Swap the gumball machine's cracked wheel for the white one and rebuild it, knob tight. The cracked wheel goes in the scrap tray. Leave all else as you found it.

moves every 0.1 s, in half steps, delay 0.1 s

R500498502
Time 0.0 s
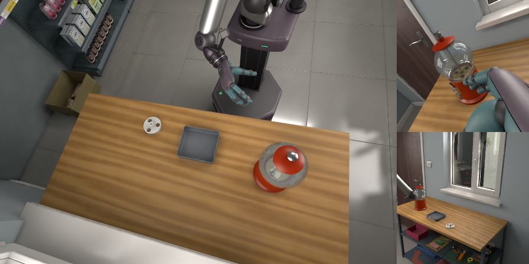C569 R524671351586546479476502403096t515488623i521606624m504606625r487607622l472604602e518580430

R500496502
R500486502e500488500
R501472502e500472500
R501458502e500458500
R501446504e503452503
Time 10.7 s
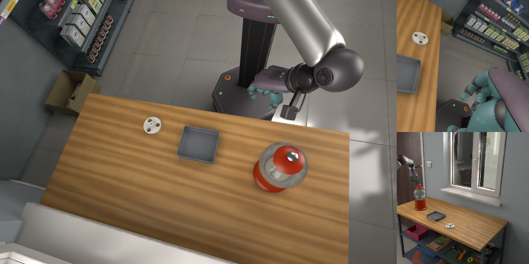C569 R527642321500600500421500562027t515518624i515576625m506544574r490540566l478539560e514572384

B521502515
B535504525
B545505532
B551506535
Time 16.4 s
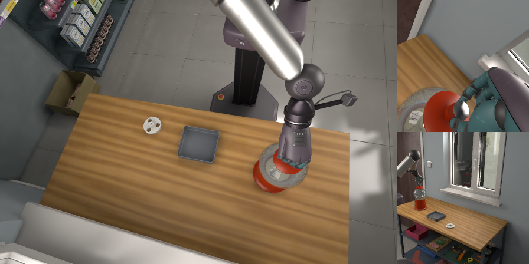C569 R546657283500600500497500400012t515529624i516566625m507545563r490543556l478541551e489563366

R500500502500616502500t500491500i500505500m500500501r500499501l500500501
R500498502500626502500t500490500i499509500m500499505r500498504l500499503
R500496502500628502500t500494500i499507500m500498507
R499496504500628502500i499502500m500499507r500499506l501498505e575542428
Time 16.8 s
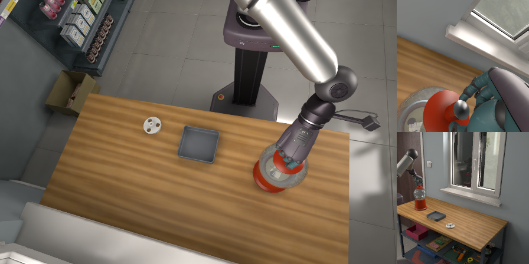C569 R546658283501600500438500421023t515521624i516573625m507544565r490542557l478541552e503562357

R499498504500628502500m500500506l500500503
R499498504500628500500t500506500i500494500m500501505r500499506l501499505
R501498504500628500500t500505500i500490500
R501498504502620500500t500504500i500495500
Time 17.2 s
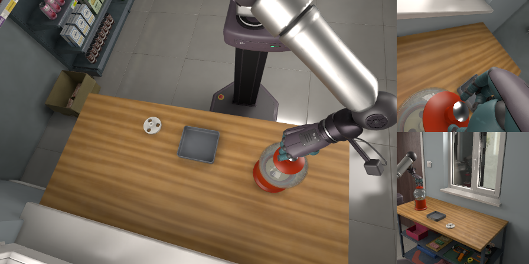C569 R546658283500600499400500491024t515520624i515574625m507543573r490541564l478540557e516570345

R499500504502578500500t500503500i500495500
Rt500503500i500497500
R497498503500502500500t500504500
R499498504500486500500t500502500i500496499
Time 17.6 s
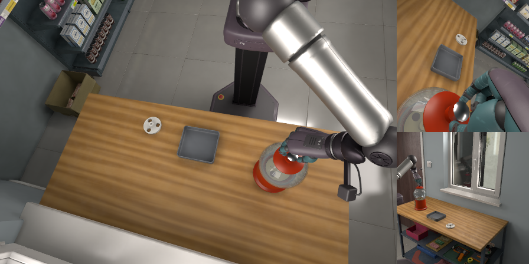C569 R546658283500600500410500544016t515524624i515567626m507544574r490540566l479539560e521577339

R500498502500450500500t501507499i501492498m500500497r500500498l500501498
R500498502500412500500t501511497i502489497r500500497l501500497
R499496504498384500500t500506498i501493498m500500497r500500497l501500497
R497498503500376500500t499504499m500500497r500500497l501500497
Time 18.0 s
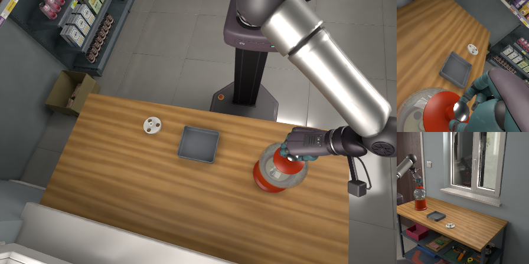C569 R547658283500600500402500518013t516526624i515566625m507544572r490540564l479539558e519574342

R500496502500374500500m500500497r500500497
R500496502500374500500t499507498i501492498m500500497r500500497l500500498
R499496504498374500500t499509498i501491498m500500497r500500497l500500498
R499498504498374500500t500510498i502489497m500500497l500500498e411480567
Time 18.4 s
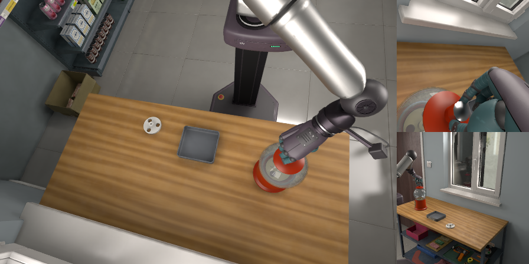C569 R546658283500600500418500442014t516526624i515565625m507544569r490540561l479539555e509564352

R501498506500376500500t499511497i502487496m500500497r500501498l500501498
R499496504500382500500t500508498i502489497
R499496504499422498500t500502499i501496499m500500501r500500501l500500501
R499496504499474498500t500498500i500501500
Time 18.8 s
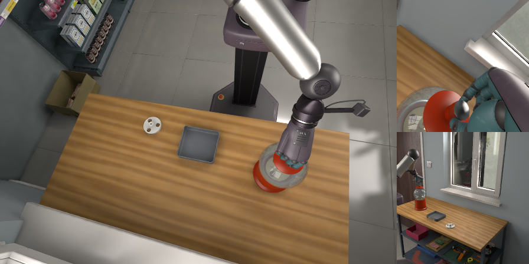C569 R546658283499600501483500401012t516528624i515567625m507544565r490540558l479540552e493562364

R501498504499540498500t499496500i500502500
R501500502500588498500t499494501i500503500m500500501e567492461
R500498500500618500500t499494501i500506500m500500504r500500502l500500502
R498498500500626500500t499495500i500506499m499500505r500499503
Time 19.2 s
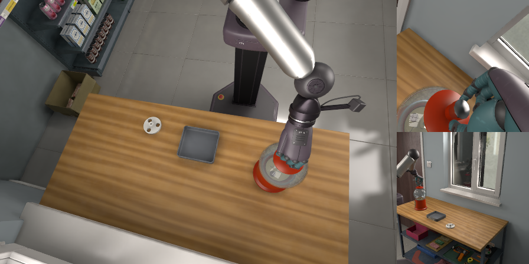C569 R547658283500600500474500404018t516524624i515571626m507544567r491540559l479540554e495561363

R498496501498628500500i500503500m499500505r500500502
R499498504500628500500m500500504r500500502l500500502
R499498504500630500500i500499500r500500502
R499500504502630500500t500505501i500494500r499501504l501499504
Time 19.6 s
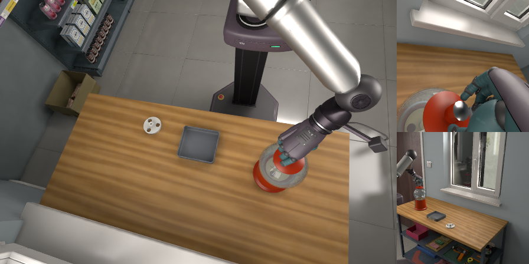C569 R546657283501600499412500452025t515519624i515576625m506544573r491540562l478540556e510564351

R499500504502628500500t500504501i500495500
R499500504502620500500t500504500i500495500
R499498504502580500500t500505500i500495500
R497498503502534500500t500505500i500495500
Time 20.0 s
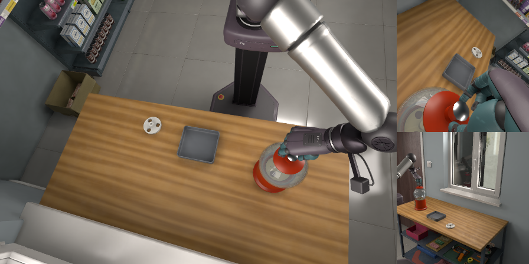C569 R547657283500600499405501530019t515523625i515570625m507544574r490540566l479539560e520575341

R497498503500502500500t500500499i500499500
R497498503500486500500t500505499i500496499r500500499l500500499
R498498501500450500500t501511497i502490497m500500497r500500497l500500498
R498498501500412500500t501516496i502486496l501500497
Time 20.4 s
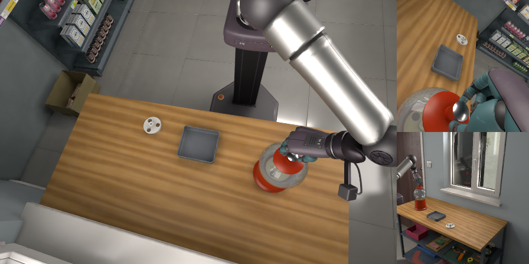C569 R547657283500600500409500541016t515525624i515567625m507544574r490540566l479539560e521576339

R497498503498384500500t501512497i502489497m500500497r500500497e456450545
R497498503498376500500t501506499i501494499m500500497r500500497l501501497
R497498503500374500500t501508498i501492498m500500497r500500497
R500498502500374502500t501510498i501491498m500500497r500500497l500500498
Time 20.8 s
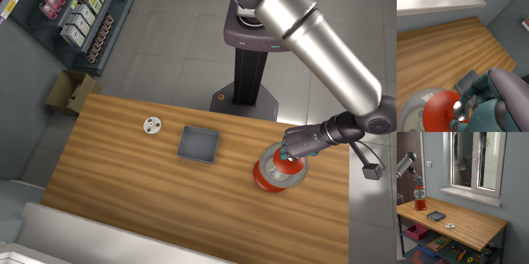C569 R546658283500600500402500479014t515526624i516566625m507544570r490540562l479539556e514568347

R500498502500374500500t500512497i501489497m500500497r500501497l500500498
R499498504500376500500t501514496i502488496m500500497l500500498
R499498504500376500500i502487496m500500497r500501497l500501498e407494561
R501498504498382500500t501515496i502485496m500500497
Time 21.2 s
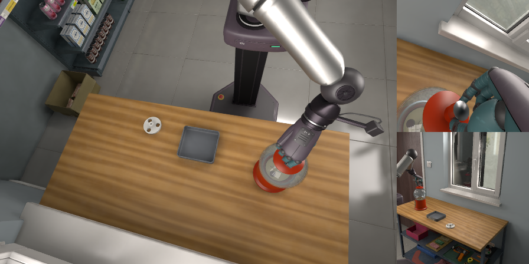C569 R546658283500600501447500415013t516527624i515566625m507544566r490541559l479540553e501561359

R499496504499418498500m500501498r500501498l500501499
hold
R500498502499490498500
R501498502t500513497i503483495r500501499l500501499
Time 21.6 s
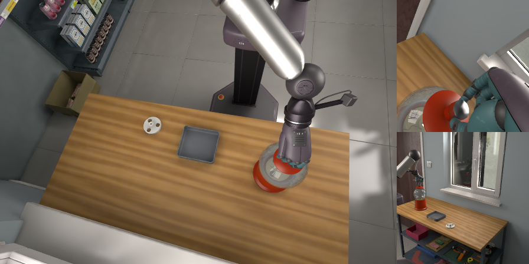C569 R546657283499600500500500400013t516528624i515567625m507545563r490542557l478541552e489563366

hold
Rt500508498i502489497
R499498504500504498500t500503499i500496499
R499498504500514500500t501499500i500501500r500499501l500499501
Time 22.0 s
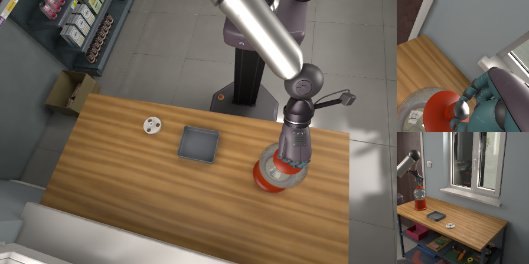C569 R546657283500600499500499400013t515528624i515567625m507545563r490543556l478542551e488563366

R499498504502550500500t501497500i500503500
R500500502502590500500t501495500i500504500
R500498500500616500500t500493500i500506500m500499505r500499504l500500501
R500496500498626500500m500498507l501499505e589516433
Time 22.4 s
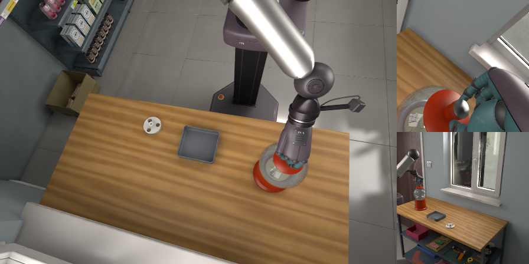C569 R546658283500600501473501404018t516524624i515571625m507545563r490542557l478541552e495561363

R500496502498628501500i500502500m500498507
R499498504500628502500m499500506r500501504l501499502
R499498504502628500500r500500504l500500502
R499500504502628500500t500505501i500495500m500501503r500499505l500499504
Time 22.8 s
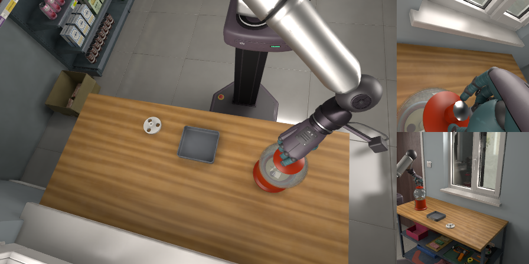C569 R546657283500600499412500452024t515520624i515575625m507543571r490541561l478540556e510565351

R499500504502628500500t500504501
R499500504502620500500t500504500i500495500m500500501
R499498504500580500500t500505500i500495500
R497498503500534500500t500502499i500498499
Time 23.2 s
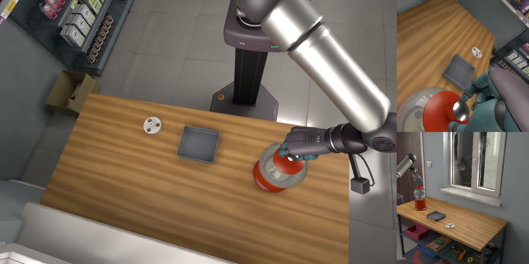C569 R547657283500600500405500530018t516523625i515570626m506544574r490540566l478539560e520575341

R497498503500504500500t500507498i501493498m500500499r500500499l501500499
R497498503500486500500t500513497i501488497m500500497r500500497l501500497
R498498501500450500500t501516496i502486496
R498498501500410500500m500500497r500500497l501500497
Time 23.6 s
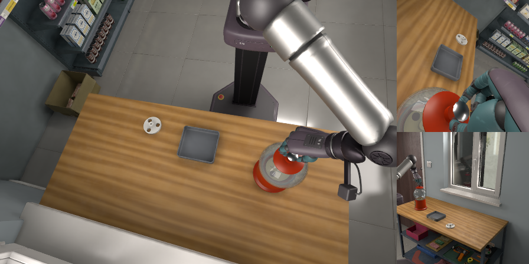C569 R547657283500600500409500542013t516527624i516565624m506543573r490540565l479539559e521577339

R497498503500384500500t501515496m500500497r500500497l501501497
R497496503500376500500m500500497r500500497
R499498504500374500500m500500497r500500497l500500498
R500498502498374500500m500500497r500500497l500500498e427458562
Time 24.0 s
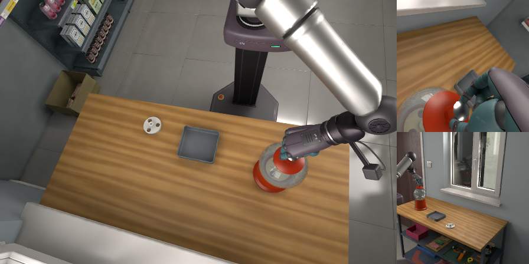C569 R546657283500600500402500479012t516527624i516565624m506544569r491540561l480540555e515568347

R499498504498374500500
R499498504498376500500m500500497r499501498l500501498
R499498504500376500500
R499498504500382500500t500511497i501490497
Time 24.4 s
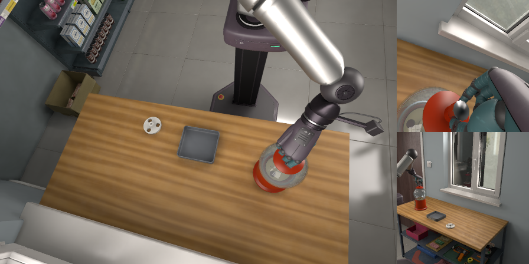C569 R546657283500600500447500415012t516528624i516566625m506544566r490540558l479540553e501561359

R499496504498422500500t500503499i500496499m500500501r501500500l500500501e430518532
R499496504499474498500t500498500i501500500m500500502r501499501l500499501
R500498502499538498500t499495500i500502500
R501500502500588498500t499494500i500503500
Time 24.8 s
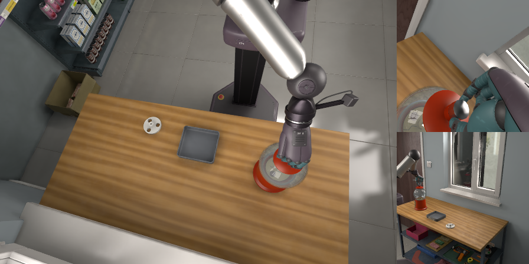C569 R546657283499600500497500400013t517528624i515568625m506544565r491540558l479540553e489562365

R502498500500618500500t499493500i500505500m500500504r500500502l500500503
R500498500498628500500i499506500m500500506r499501505
R498498501498628500500i499503500m500500506l501499503
R497498503500628500500t500498501r499501503l501499503
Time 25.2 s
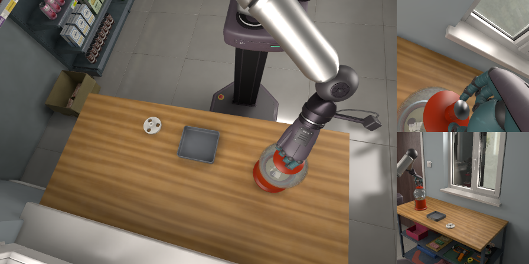C569 R547657283500600500438500421023t516521624i515574625m506543570r491540561l478539555e503561357

R499498504502628500500m500500502r500500502
R499498504502630500500t499505500i500495500r500500503l500500503
R499500504502628500500i500490501m500500501
R499500504502620500500t500505500i500496501
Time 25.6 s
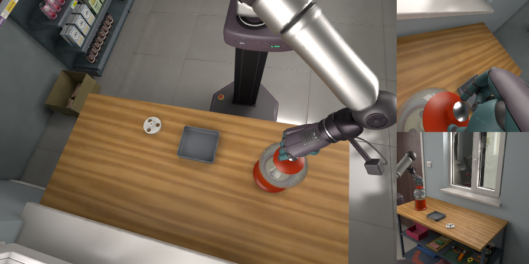C569 R546657283501600499400501491024t515520625i515574625m506543574r490540565l479538558e516569346

R499500504502580500500t500504500i500495500
R499498504500534500500t500503500
R499498504500504500500t501502500i501495499
R497498503500486500500t501507498i501490497m500500498r500500498l500501498
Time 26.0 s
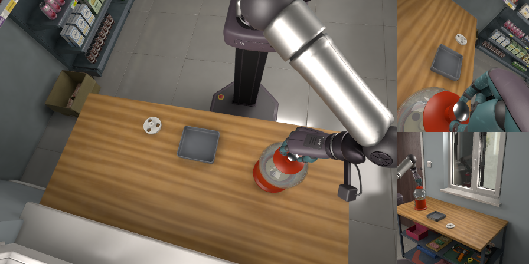C569 R547657283500600500410500544016t514525624i515567626m506543574r490540566l479539560e522577339

R498498501500450500500t501508498m500500497r500500497l501500497
R498498501500410500500t501508498i501492498m500500497r500500497l501500497
R500498502500384500500t501509498i501491498m500500497r500500497l501501497e458450545
R500498502500376500500m500500497r500500497l501500497
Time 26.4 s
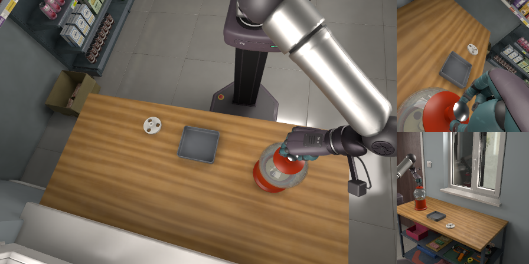C569 R546657283500600500402500518014t515525624i515565625m507543571r490540563l479539557e520573342

R500498502500374500500t501510498i502489497m500500497r500500497l500500498
R499498504498374500500t501511498i502488497m500500497r500500497l500500498
R499498504498376500500t501512497i502487496m500500497l500501498
R499498504500376500500m500500497r500501497l500501498e414478565
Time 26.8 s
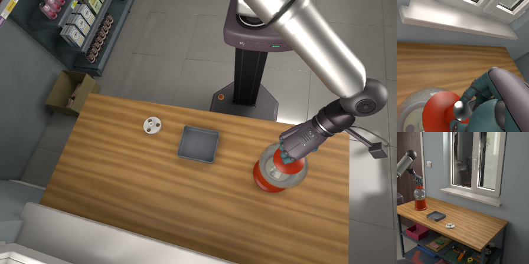C569 R546657283500600500418500442014t515526624i515565625m507543567r490540560l479539554e509563353

R501498504500374500500t501513497i502485496m500500497
R501498504500382500500t501514496i503484495m500501498l500501499
R501496504499420498500r499501499l500501499
R501496504499462498500t501513497m500501499
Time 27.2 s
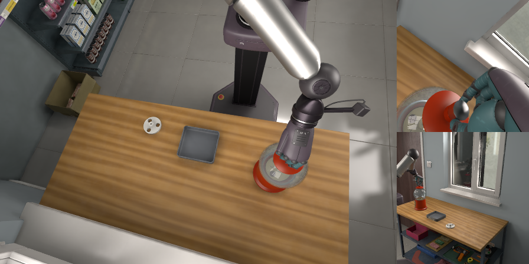C569 R546657283499600500483500401013t515527624i515566625m507544564r490541557l479541552e493561364

hold
Rr500501499l500501500
hold
R499498504500500500500
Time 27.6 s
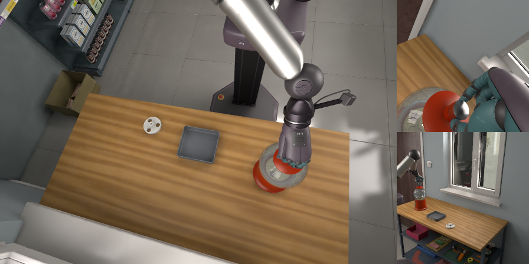C569 R546657283499600499501499400013t515528624i515567625m507545563r490542556l478542551e489562366

hold
hold
hold
R501498502500506498500t501510497i502485496
R501498504500516498500t500504499i501494499
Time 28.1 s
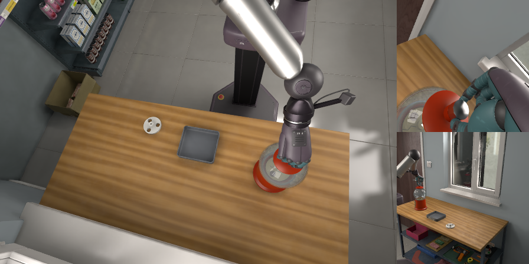C569 R546657283499600499502499400013t515528624i515567625m507545563r490542556l478542551e489562366

R501498504503552497500t500499500i500501500
R500498502502592499500t500497500i500503500
R500498500500620498500t500495500i500504500
R500498500498630500500t500493500i500506499m500499504r500500503l501498502
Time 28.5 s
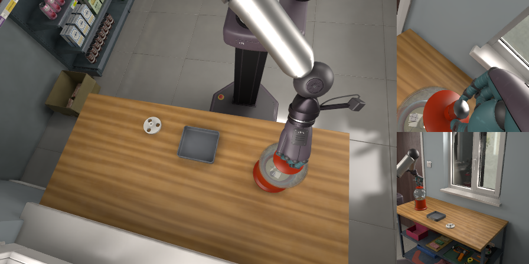C569 R546657283500600500475500403016t514527624i515570626m507545563r490542556l478542551e495560364

R500498502500632500500i500504500m500498507r500499504l500499503
R497500503500632500500m500498507r500497504l501498505e576546424
R499500504501632502500m499500506r500499505l500499504
R499500504501630502500t501505501i500494500m499501505r500499506l501499505
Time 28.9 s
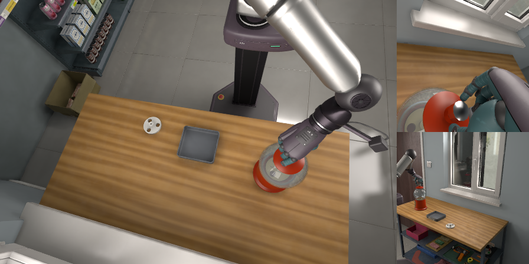C569 R546657283501600499413501451024t514520624i515575626m507543569r490541560l478540554e511564352

R501498504502630500500t501504501
R499498506502622500500t501504500i500494499
R499498506502582500500t500505500i500495500
R499500504502534500500t500504499i500496499
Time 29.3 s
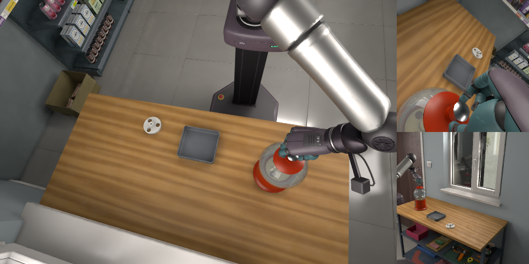C569 R546657283500600499404501530017t515524625i515569625m506543574r490540566l479539559e520574341

R499498504500504500500t501509498i501492498m500500498r500501498l500500498
R499498504500486500500t501514496i501487496m500500497r500500497
R497498503500450500500t501514496m500500497r500500497l501500497
R497498503500410500500t501515496i502487496m500500497r500500497
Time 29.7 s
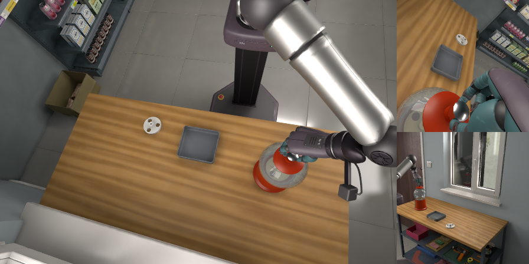C569 R547657283500600500409500541012t515527624i516565625m506544572r490540564l479539558e521576339

R497496503498384500500m500500497r500500497l501501498
R497496503498376500500m500500497r500500497l500500498
R497498503500376502500m500500497r500500497l500500498
R500498502500376502500
